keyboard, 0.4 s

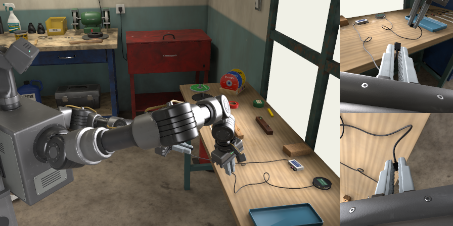R 210 713 1024, 20 95 22, -74 30 -60, 9. L 67 697 1142, 91 13 -38, -40 23 -89, 9. Camera 793, 0 43 90, 100 1 0

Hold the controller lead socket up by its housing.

R> d29 f30 s25 i1 e8 j12 x9 L> x9
